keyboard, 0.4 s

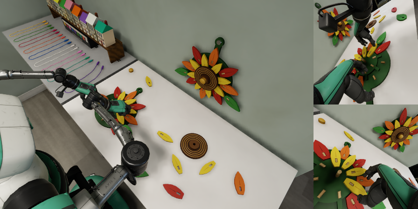R -200 784 539, 0 100 1, 88 0 47, 52, tips 15 13 125, 24 80 126, 6 80 125, -10 41 62, -21 39 55. L -364 780 616, 1 100 1, -100 1 0, 59, tips 15 -10 124, 24 -84 125, 6 -84 125, -10 -40 66, -21 -39 60. Base. Camera 855, 0 79 61, 100 0 0

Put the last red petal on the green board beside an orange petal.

R> d41 r3 s54 q5 ring 0 0 1 little 0 0 2 L> d40 s58 e16
